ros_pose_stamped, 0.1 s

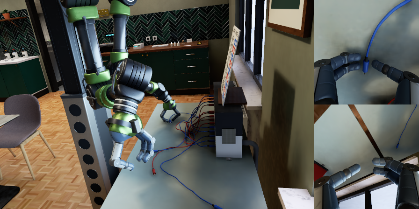R 316 -540 319, 14 -6 -99, 47 88 2, 25, tips 0 -22 129, 12 20 131, -12 20 130. L 231 361 0, -3 -13 -99, 96 29 -6, 22, tips 0 19 127, 12 -20 130, -12 -20 130. Base. Camera 511 -1012 679, -23 90 -36, 97 21 -11
right_pose: {position: {x: 0.3157, y: -0.5398, z: 0.3191}, orientation: {x: 0.241, y: 0.968, z: -0.010, w: 0.076}}
right_gripper: {position: 0.0248}
right_thumb: {thumb_x: 0.0000, thumb_y: -0.0217, thumb_z: 0.1295}
right_index: {index_x: 0.0115, index_y: 0.0201, index_z: 0.1309}
right_middle: {middle_x: -0.0115, middle_y: 0.0204, middle_z: 0.1304}
left_pose: {position: {x: 0.2306, y: 0.3615, z: 0.0002}, orientation: {x: 0.594, y: 0.802, z: -0.061, w: 0.029}}
left_gripper: {position: 0.0219}
left_thumb: {thumb_x: 0.0000, thumb_y: 0.0190, thumb_z: 0.1273}
left_index: {index_x: 0.0115, index_y: -0.0199, index_z: 0.1303}
left_middle: {middle_x: -0.0115, middle_y: -0.0200, middle_z: 0.1304}
base: {forward: 0.0000, left: 0.0000, turn_left: 0.000}

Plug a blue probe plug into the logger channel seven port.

right_pose: {position: {x: 0.3157, y: -0.5401, z: 0.3186}, orientation: {x: 0.241, y: 0.968, z: -0.010, w: 0.075}}
right_gripper: {position: 0.0254}
right_thumb: {thumb_x: 0.0000, thumb_y: -0.0216, thumb_z: 0.1295}
right_index: {index_x: 0.0115, index_y: 0.0204, index_z: 0.1310}
right_middle: {middle_x: -0.0115, middle_y: 0.0198, middle_z: 0.1305}
left_pose: {position: {x: 0.2287, y: 0.3592, z: -0.0090}, orientation: {x: 0.594, y: 0.801, z: -0.063, w: 0.028}}
left_gripper: {position: 0.0241}
left_thumb: {thumb_x: 0.0000, thumb_y: 0.0214, thumb_z: 0.1296}
left_index: {index_x: 0.0115, index_y: -0.0192, index_z: 0.1303}
left_middle: {middle_x: -0.0115, middle_y: -0.0203, middle_z: 0.1304}
base: {forward: 0.0000, left: -0.0002, turn_left: 0.000}
